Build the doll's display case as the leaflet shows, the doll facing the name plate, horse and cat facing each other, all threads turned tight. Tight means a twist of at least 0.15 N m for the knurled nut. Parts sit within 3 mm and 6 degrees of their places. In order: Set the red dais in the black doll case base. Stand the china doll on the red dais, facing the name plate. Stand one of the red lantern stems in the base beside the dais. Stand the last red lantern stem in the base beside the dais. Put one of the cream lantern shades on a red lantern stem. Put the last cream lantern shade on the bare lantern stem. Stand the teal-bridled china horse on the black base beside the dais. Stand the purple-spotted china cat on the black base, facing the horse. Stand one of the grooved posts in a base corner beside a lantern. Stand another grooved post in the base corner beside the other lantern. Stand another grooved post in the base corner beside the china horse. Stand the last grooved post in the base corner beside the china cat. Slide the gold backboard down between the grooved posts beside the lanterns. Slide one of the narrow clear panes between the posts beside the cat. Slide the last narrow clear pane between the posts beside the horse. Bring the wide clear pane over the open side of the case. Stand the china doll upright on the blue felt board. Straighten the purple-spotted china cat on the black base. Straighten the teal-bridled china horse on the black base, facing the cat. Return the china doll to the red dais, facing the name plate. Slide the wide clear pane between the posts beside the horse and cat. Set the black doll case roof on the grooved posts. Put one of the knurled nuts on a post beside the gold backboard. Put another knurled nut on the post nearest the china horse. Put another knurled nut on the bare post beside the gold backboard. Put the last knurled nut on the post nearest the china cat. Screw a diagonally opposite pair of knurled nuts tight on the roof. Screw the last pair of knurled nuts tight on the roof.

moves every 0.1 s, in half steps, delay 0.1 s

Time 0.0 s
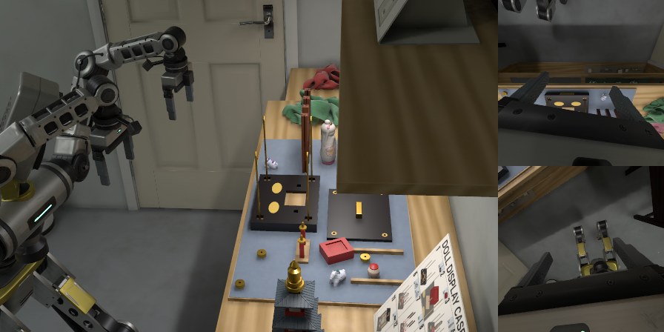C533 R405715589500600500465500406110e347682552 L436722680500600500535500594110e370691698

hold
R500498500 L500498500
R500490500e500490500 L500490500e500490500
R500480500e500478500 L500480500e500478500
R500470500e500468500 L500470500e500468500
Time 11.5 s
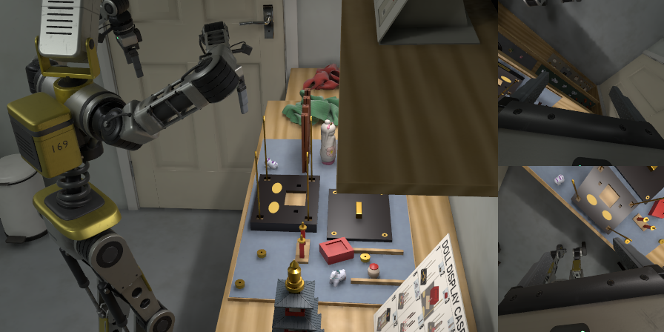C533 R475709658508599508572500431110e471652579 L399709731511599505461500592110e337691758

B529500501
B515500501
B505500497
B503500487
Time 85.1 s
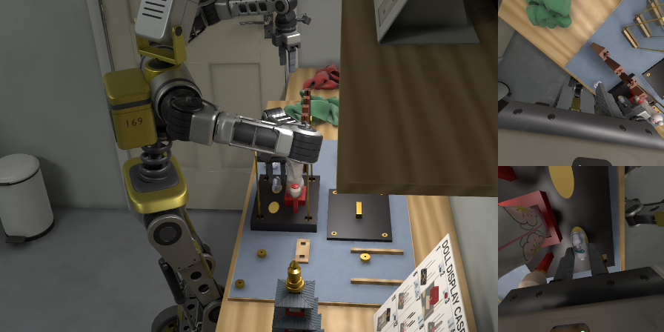C533 R504782666500600500401500514025e520709598 L517723745501600500538500408057e455682779

hold
R500500500500498500510
hold
R500500500500500500500
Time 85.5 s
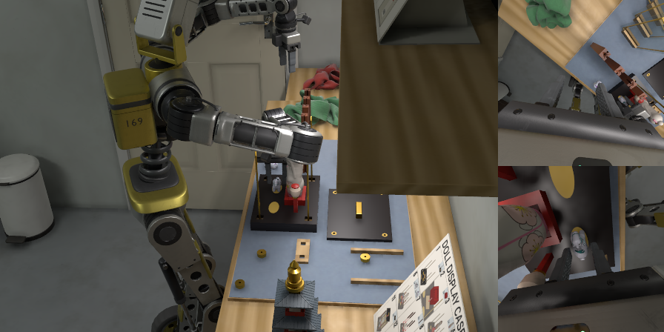C533 R504782666500600500401500513035e520709598 L517723745501600500538500408057e455682779

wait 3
R500470500 L492500519500494500500
R500436500 L485500540500488500500
R500412500e508448497 L474500562500484500500
R500402500 L467500575500480500500
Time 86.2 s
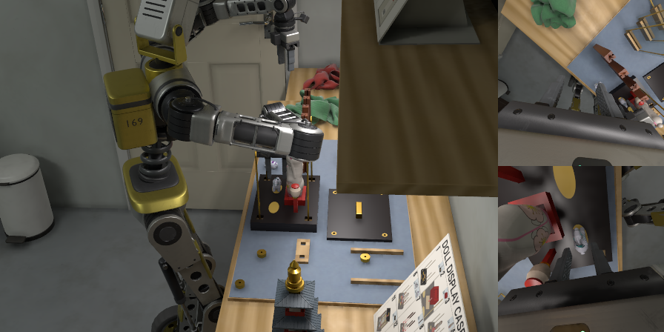C533 R504773666500600500401500513035e521702597 L515723751501600500544499410057e449683782

R500400500500494500500 L469500570500480502500
R502400504500488500500 L475500556500482502500
R511404511498478500500 L488500532
R519408520498468500500 L497500510502496500500
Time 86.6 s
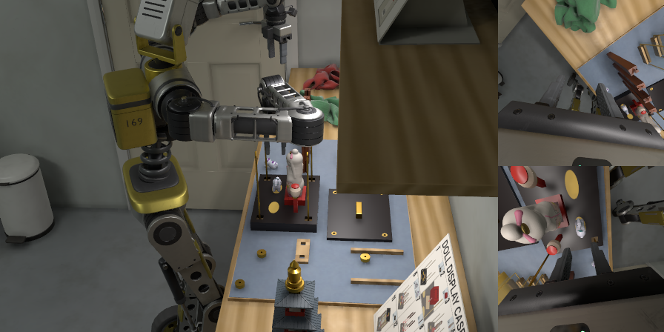C533 R504750667500600501400500507035e522690597 L509723765500600499556500417057e442684785

R526416531498464500500
R527424541496464501503
R521438554492466499500
R512454563492466497500
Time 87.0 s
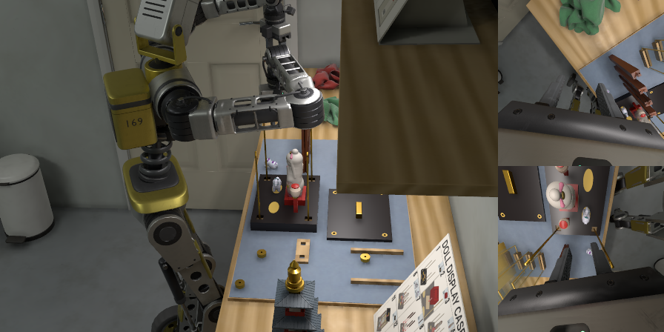C533 R509734673500600499401500483038e522684603 L509723765500600500556500417057e442684785

R499478573492468497500
R489500576489468495504
R479526575491466495500
R475546572498466498500
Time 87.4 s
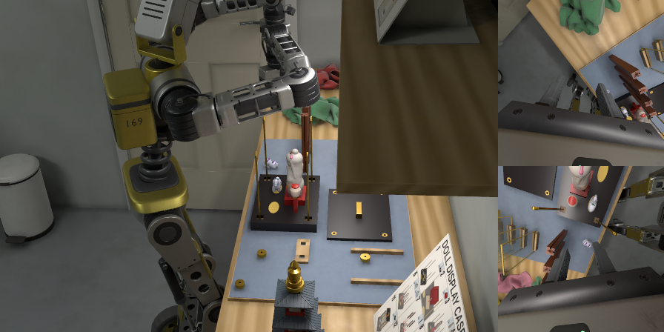C533 R509729691504599491410500456042e519680627 L509723765500600500556500417057e442684785

R475564558504466501500
R479576541508466503500
R483586526509466505500
R486590518507466507500
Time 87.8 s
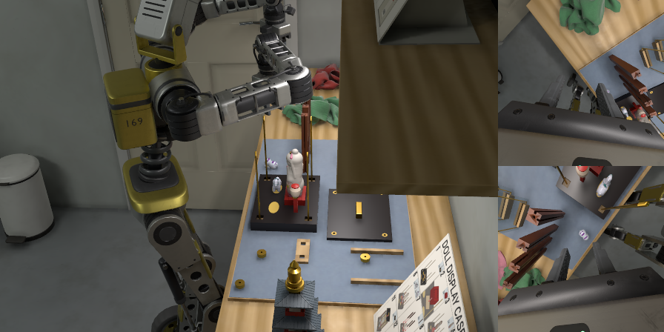C533 R504741701505600494423500436042e518686635 L509723765500600500556500417057e442684785

R489596511507466507500
R493600507505466505500
R497600504504466503500
R498596502502468502500
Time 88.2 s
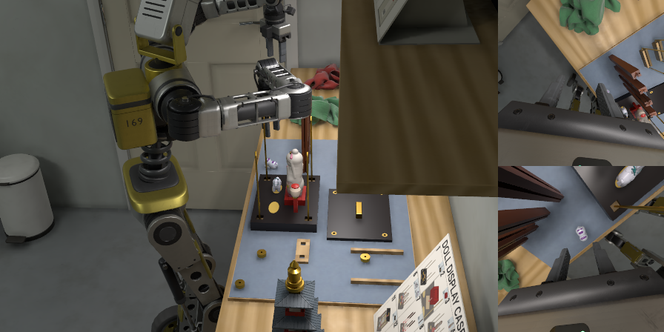C533 R502762704501600499443499418042e518698636 L509723765500600500556500417057e442684785

R500580500500474502500
R500560502502480500500
R498532500502488500500
hold
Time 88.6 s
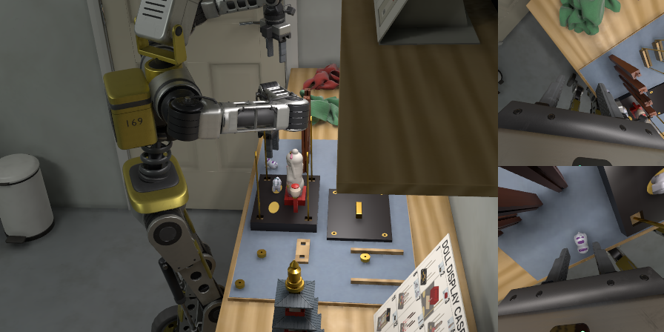C533 R501780705500600500461500408042e516708636 L509723765500600500556500417057e442684785

R500500500
hold
R500502500
R500516500
R500532500
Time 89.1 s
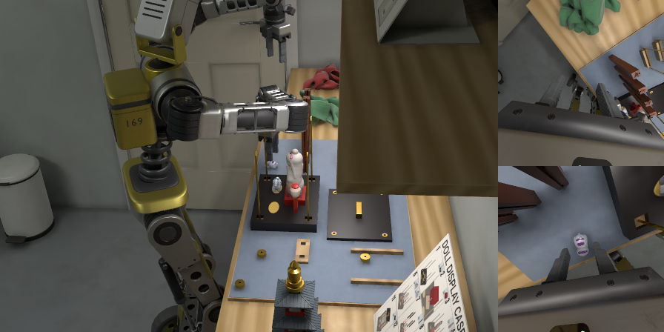C533 R501782705500600500462500407042e515708636 L509723765500600500556500417057e442684785

R500538500
R500536500
R500522500
hold
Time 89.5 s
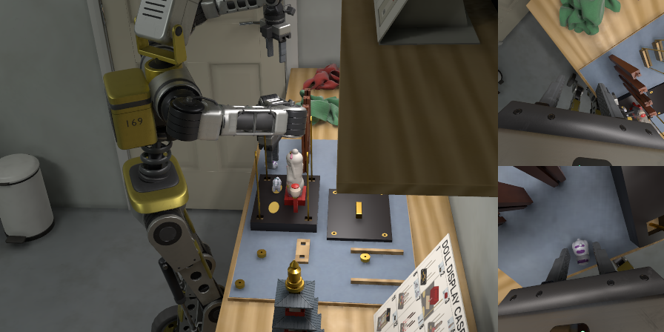C533 R501790705500600500462500407042e514713637 L509723765500600500556500417057e442684785

hold
R500500500500500500496
hold
R500500500500500500496
hold
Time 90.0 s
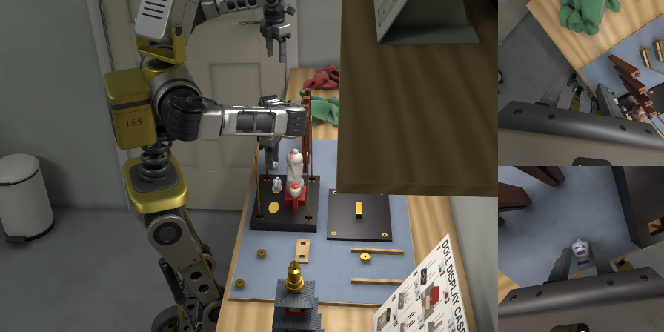C533 R501790705500600500462500407035e514713637 L509723765500600500556500417057e442684785

R500500500500500500496
hold
R500500500500500500496
hold
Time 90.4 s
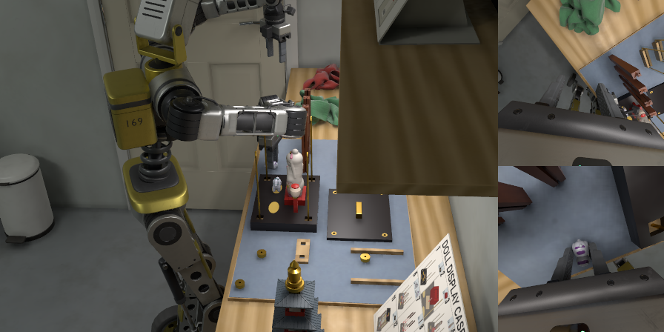C533 R501790705500600500462500407031e514713637 L509723765500600500556500417057e442684785

R500500500500500500496
hold
R500502500500500500496
hold
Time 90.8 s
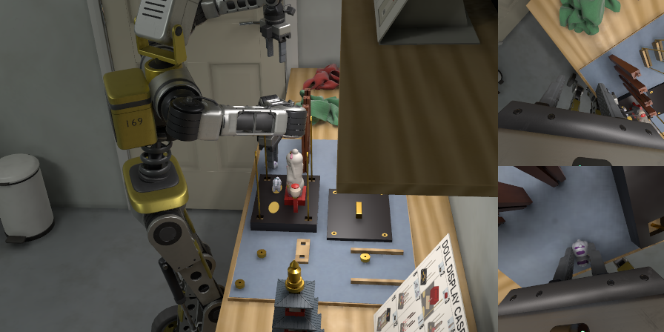C533 R501790705500600500462500407026e514713637 L509723765500600500556500417057e442684785

hold
R500468500500506500500
R500434500500512500500
R504410498500522500500
R505402493498530500500
